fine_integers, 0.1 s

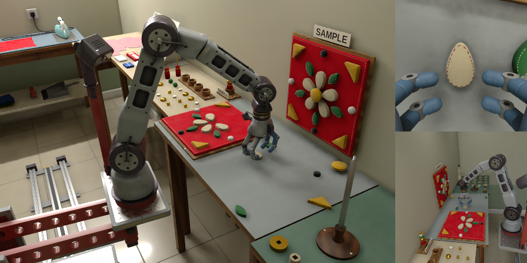R 772 -131 23, -1 -1 -100, 96 29 -1, 51, tips 19 -34 132, 18 33 133, -18 33 132, -18 -33 133. Base. Camera 206 -1093 756, 28 82 -50, 93 -35 -5
77248,-13143,2332,-18670,-25252,114,5108,1857,-3400,13245,1842,3307,13291,-1842,3338,13219,-1842,-3323,13251,0,0,0

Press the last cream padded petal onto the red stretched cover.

77120,-13081,632,-18999,-25005,113,3939,1857,-2601,13046,1842,2707,12991,-1842,2638,13019,-1842,-2623,13051,0,-2,0
